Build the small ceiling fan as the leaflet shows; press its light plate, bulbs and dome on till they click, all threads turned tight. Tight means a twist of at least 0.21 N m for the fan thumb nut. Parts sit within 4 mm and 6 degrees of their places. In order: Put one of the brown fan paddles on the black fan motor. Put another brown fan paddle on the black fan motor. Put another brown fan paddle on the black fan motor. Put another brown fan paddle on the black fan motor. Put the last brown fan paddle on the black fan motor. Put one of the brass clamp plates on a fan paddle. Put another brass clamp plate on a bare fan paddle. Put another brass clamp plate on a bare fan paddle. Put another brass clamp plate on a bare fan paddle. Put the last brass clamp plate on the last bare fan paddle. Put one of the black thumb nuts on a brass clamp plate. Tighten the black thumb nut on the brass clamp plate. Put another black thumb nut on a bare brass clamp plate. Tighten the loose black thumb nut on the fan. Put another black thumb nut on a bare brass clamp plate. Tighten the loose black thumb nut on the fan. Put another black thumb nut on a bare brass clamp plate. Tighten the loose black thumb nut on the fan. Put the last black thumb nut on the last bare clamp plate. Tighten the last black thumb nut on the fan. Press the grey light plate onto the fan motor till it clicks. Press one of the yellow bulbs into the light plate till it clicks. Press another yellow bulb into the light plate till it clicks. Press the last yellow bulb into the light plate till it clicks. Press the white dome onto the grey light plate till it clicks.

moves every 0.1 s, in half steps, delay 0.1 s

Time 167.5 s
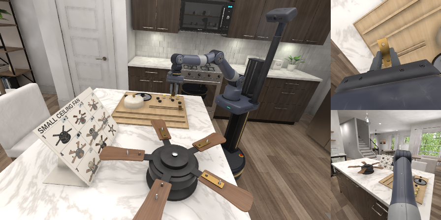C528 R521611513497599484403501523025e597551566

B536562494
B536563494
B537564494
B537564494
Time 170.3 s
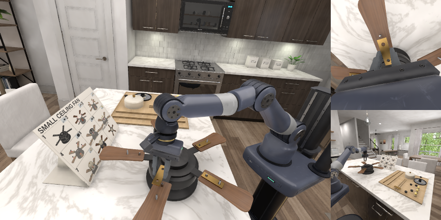C528 R502611344496599484406501533025e584551386

B508514499
B506510499
B503506499
hold
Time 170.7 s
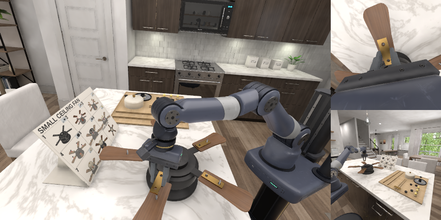C528 R501611338496599484406501534025e583551379

hold
hold
hold
R502500501
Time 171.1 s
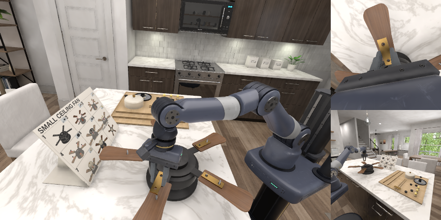C528 R501611338496599484406501534025e583551378

R507510504
R511520506
R508516507
R504506505
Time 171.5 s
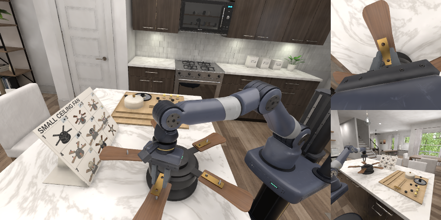C528 R502614338496599484406501534025e584550379

hold
hold
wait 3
R502506501501502503500
R503516504
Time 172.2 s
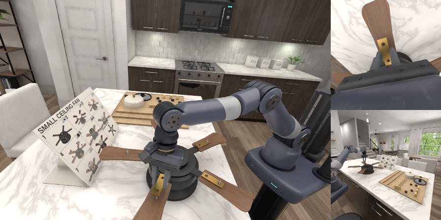C528 R502614339496599484406501534025e584549379

R503520504
R501520503
R502520501
R502520501
